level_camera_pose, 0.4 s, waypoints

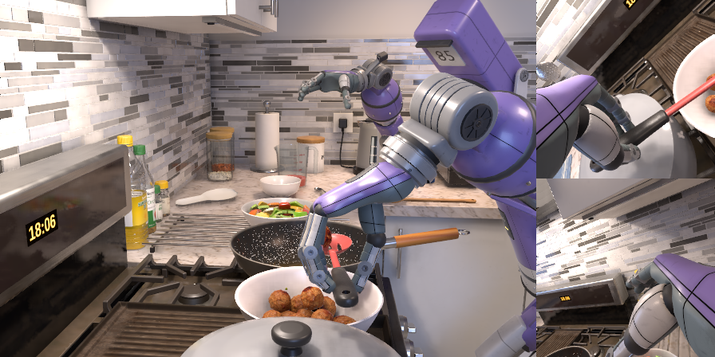R 145 96 1389, -30 50 -81, -94 -32 15, 96, tips 15 -12 123, 21 106 124, 4 106 125, -13 107 122. L 81 243 576, -7 98 -18, 99 6 -8, 18, tips 16 -29 124, 22 -61 126, 5 -63 125, -12 -61 122. Camera 454, 0 21 98, 100 1 0
R536524597470550419406468515096t500500500i500500500m500500500r500500500 L520561394493598482599506492018t500500500i500500500m500500500r500500500

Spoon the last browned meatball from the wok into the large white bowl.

L533557373502595469597505522003t502469488i498520491m499507497r500503499
